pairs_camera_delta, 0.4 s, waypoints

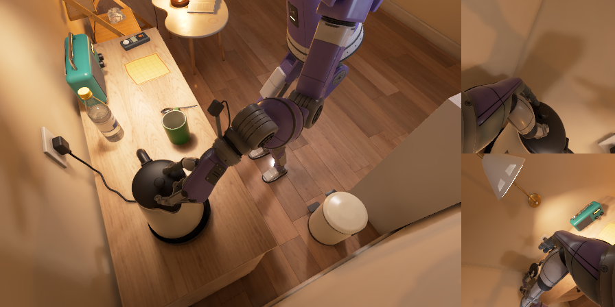R -79 -515 420, 17 94 -29, -90 27 35, 96, tips 15 -12 123, 21 106 124, 4 106 125, -13 107 122. L -139 64 507, -85 16 50, 11 -87 47, 28, tips 15 -17 124, 15 -77 125, 6 -44 73, -10 -41 65. Camera 702, -1 -51 -86

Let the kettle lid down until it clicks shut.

R: position x=+0 y=+0 z=+0 | L: position x=+58 y=-18 z=-33 grip=+34 thumb thumb_x=+0 thumb_y=+24 thumb_z=+1 index index_x=+0 index_y=-23 index_z=+0 middle middle_x=+0 middle_y=+0 middle_z=+1 ring ring_x=+0 ring_y=+0 ring_z=+1
